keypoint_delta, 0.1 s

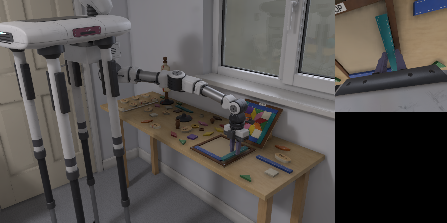R 294 702 1257, -2 100 0, 62 1 -78, 23. Base. Camera 741, -1 36 93, 100 4 0

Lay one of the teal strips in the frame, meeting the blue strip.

R500504500503499497497499504 B500500500
